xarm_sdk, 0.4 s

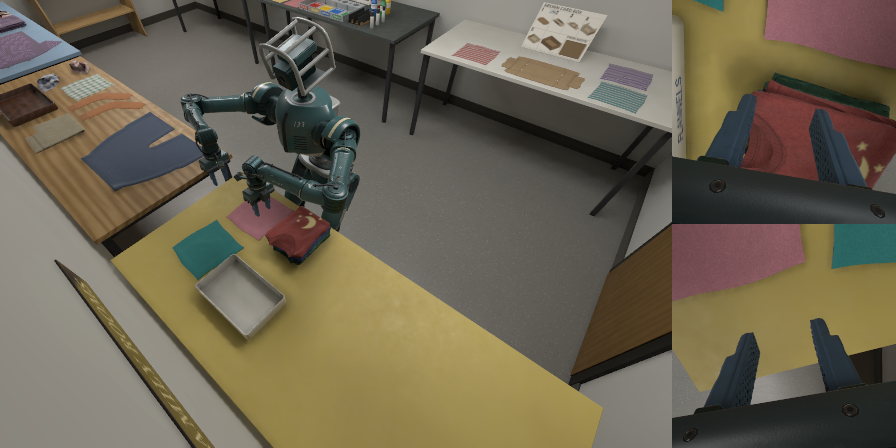R 417 -148 187, 7 0 -100, 100 -2 7, 43. L 415 115 184, 7 1 -100, -100 0 -7, 44. Base. Camera 847 877 1125, -46 -41 -78, -64 76 -2
right.set_servo_cartesian([417.3, -147.8, 186.6, 175.8, -0.2, 89.0])
right.set_gripper_position(331)
left.set_servo_cartesian([415.5, 115.1, 183.8, -175.8, 0.3, -90.1])
left.set_gripper_position(344)
base.move(0.0, 0.0, 0.0)

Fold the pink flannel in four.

right.set_servo_cartesian([416.8, -147.1, 186.5, 175.8, -0.1, 89.0])
left.set_servo_cartesian([415.2, 115.6, 183.8, -175.8, 0.2, -90.1])
base.move(6.3, -13.7, 0.0)
